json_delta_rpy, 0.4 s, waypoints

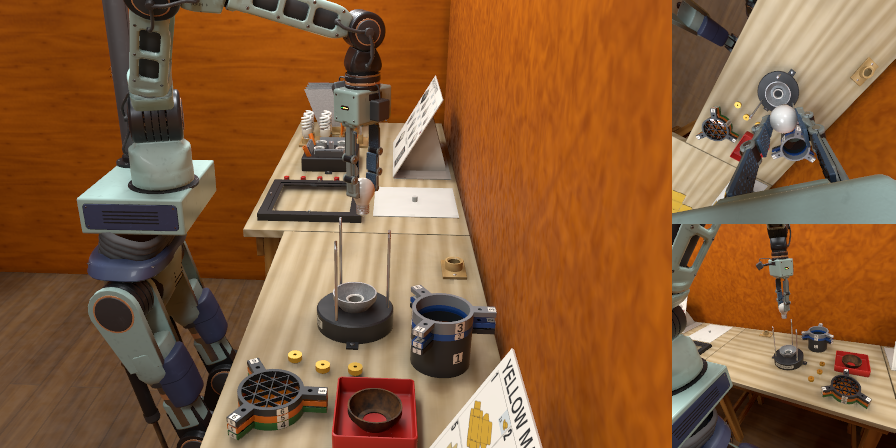R 465 -133 301, 1 0 -100, 63 77 0, 42. Base. Camera 505 -1315 718, -7 92 -39, 100 7 -1

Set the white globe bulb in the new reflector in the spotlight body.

{"arm": {"position": {"x": -14.0, "y": -15.8, "z": -132.2}, "rotation": {"roll": 0.0, "pitch": 0.6, "yaw": 5.3}, "grip": 0.28}}
